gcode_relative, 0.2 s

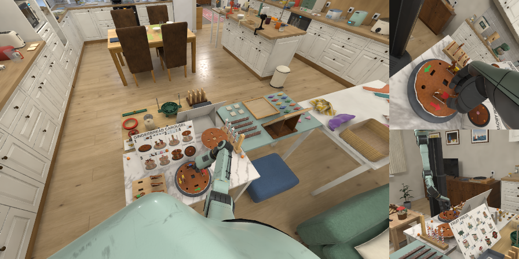R 376 394 102, 5 16 -99, -94 34 1, 25, tips 19 34 148, 31 78 150, 8 78 150, -14 48 79. Base. Head 54 50. Camera 77 67 1039, 38 52 -77, 81 -59 0

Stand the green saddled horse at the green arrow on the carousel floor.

G91 G1 X-21.0 Y4.6 Z25.3 A-1.0 B0.8 C-4.3 S25.6
